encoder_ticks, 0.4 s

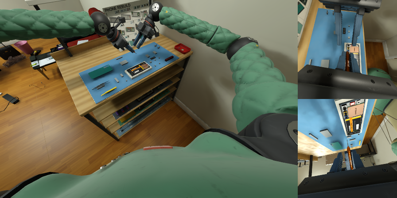R joints 77 43 -71 96 -56 79 -65, 769 -94 165, -31 68 -67, -91 -41 0, 31. L joints 102 36 -103 111 95 -41 -1, 748 -56 153, 20 -60 -77, -96 -26 -4, 12. Torso joints 578. Base. Camera 133 -18 504, 53 -13 -83, -24 -97 0
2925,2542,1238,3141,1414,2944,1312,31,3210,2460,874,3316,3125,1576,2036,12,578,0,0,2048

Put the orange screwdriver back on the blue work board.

2921,2540,1237,3145,1410,2937,1314,31,3216,2474,861,3343,3034,1609,2207,0,578,0,0,2048
